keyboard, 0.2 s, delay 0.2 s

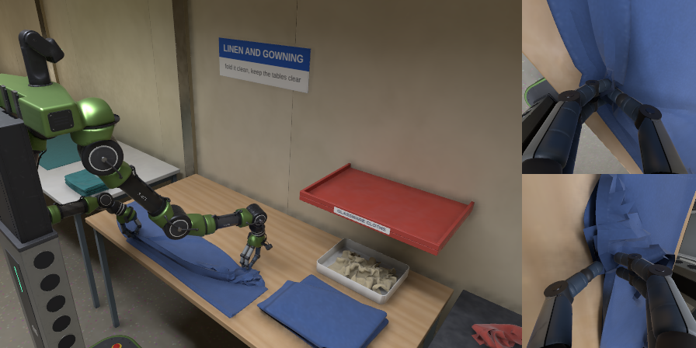R -42 1069 1348, -31 88 -35, -56 -47 -68, 17, tips 0 -18 146, 12 15 147, -12 17 146. L -599 1072 1581, 14 98 16, 95 -18 27, 0, tips 0 6 146, 12 -5 148, -12 -5 147. Base. Camera 1107, 1 43 90, 100 -1 0

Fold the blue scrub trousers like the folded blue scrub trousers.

R> d1 f1 w1 x15 thumb 0 3 0 index 0 -3 0 middle 0 -3 0
